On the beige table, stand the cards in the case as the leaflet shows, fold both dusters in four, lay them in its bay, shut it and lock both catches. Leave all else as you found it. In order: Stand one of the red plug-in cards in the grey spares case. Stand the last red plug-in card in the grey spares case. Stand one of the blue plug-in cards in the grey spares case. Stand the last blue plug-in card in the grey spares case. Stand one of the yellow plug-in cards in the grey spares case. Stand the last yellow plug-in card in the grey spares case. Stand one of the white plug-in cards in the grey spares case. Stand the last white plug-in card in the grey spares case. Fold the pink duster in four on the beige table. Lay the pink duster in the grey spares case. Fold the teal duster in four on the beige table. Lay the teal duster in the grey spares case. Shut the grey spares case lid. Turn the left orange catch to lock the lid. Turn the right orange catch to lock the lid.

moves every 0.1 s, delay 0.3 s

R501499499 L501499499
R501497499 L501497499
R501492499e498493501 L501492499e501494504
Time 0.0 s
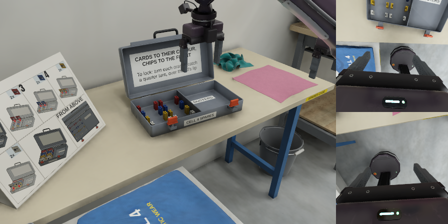C532 R635608488500600500586500552110e707524492 L526591462500600500586500552110e541510389

R501485499e498485501 L501485499e500486504
R500479499e498480501 L501479498e501480504
R501474499e498478500 L501474498e502478504
R501473499e498477500 L501473499e502478504
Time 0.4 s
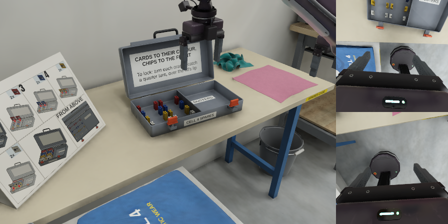C532 R635605488500600500586500552110e707520492 L526587463500600500586500552110e541506389

R501475499e498478500 L501475499e502479504
R501479499e498480500 L501479499e501481504
R501481499e497481501 L501481499e501482504
R501481499e497481501 L501480499e501481504
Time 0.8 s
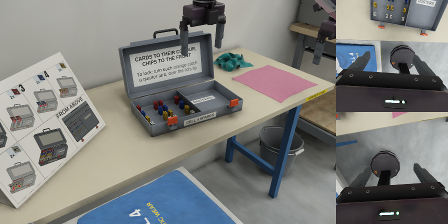C532 R635593488500600500586500552110e707510492 L526576462500600500586500552110e541496388

R501480499e498480501 L501480499e501481504
R501479499e498480501 L501479499e501481504
R501481499e498481501 L501480498e501481504
R501485499e497482502 L501485499e500483504
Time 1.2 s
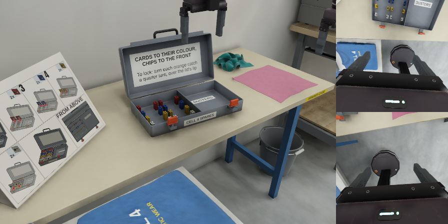C532 R635585488500600500586500552110e707501492 L526567462500600500586500552110e541487388

R501492499e497489502 L501492499e499490505
hold
hold
hold
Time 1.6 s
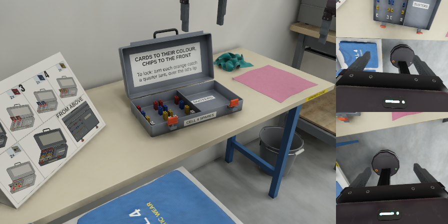C532 R635578488500600500586500552110e707494492 L526561462500600500586500552110e541480389

hold
hold
B501500500
B505499500
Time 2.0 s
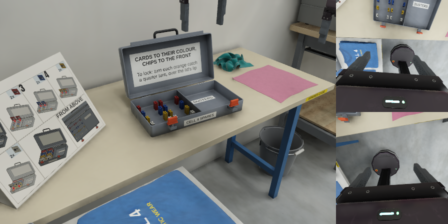C532 R635579488500600499586500552110e707494492 L526561462500600500586500552110e541480389

B510498500
B515497500
B520496500
R500500501 B524495500
